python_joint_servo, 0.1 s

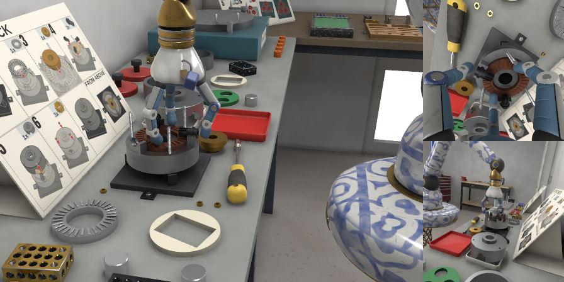R joints 9 22 12 105 -5 53 3, 501 4 93, 1 1 -100, 100 3 1, 79, tips 0 -48 146, 41 24 147, -41 24 147. Torso joints 451. Base. Camera 264 733 426, 21 -88 -42, -97 -24 0
arm.servo_j([0.164, 0.386, 0.208, 1.837, -0.087, 0.920, 0.055])
arm.gripper.move(0.079)
arm.move_thumb(0.000, -0.048, 0.146)
arm.move_index(0.041, 0.024, 0.147)
arm.move_middle(-0.041, 0.024, 0.147)
torso.move(0.451)
base.move(0.000, 0.000, 0.000)

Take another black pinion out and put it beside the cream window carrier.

arm.servo_j([0.164, 0.385, 0.209, 1.835, -0.087, 0.921, 0.054])
arm.gripper.move(0.078)
arm.move_thumb(0.000, -0.047, 0.147)
arm.move_index(0.040, 0.023, 0.147)
arm.move_middle(-0.040, 0.023, 0.147)
